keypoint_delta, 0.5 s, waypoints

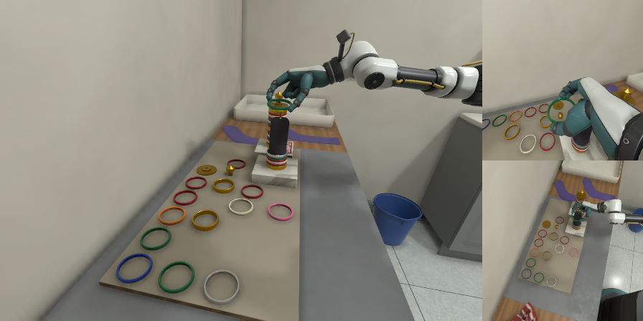R 111 157 671, -60 72 -34, -66 -21 72, 61, tips 15 8 124, 24 82 126, 7 87 125, -10 41 61, -21 40 55. Base. Camera 438, 1 45 89, 100 -2 0

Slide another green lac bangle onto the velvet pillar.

R514532585503471472513491444t500503500i500500500m500497499r500500500l500500500 B500500500
